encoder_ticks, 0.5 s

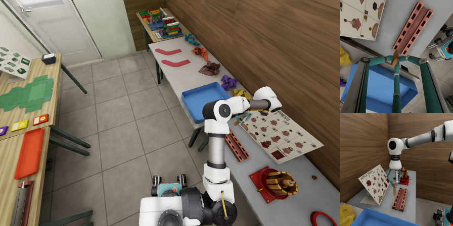R joints 122 -2 107 91 62 75 -11, 542 -556 225, 0 0 -100, -34 94 0, 5, tips 0 -15 199, 6 4 197, -3 4 198. Torso joints 293. Base. Camera 119 -10 1047, 52 -1 -85, -3 -100 0
3435,2027,3260,3082,2756,2906,1920,5,0,-15,199,6,4,197,-3,4,198,293,0,0,2048

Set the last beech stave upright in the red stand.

3481,2039,3271,3162,2731,2858,1687,4,0,4,193,1,-7,193,3,-14,192,293,0,0,2048
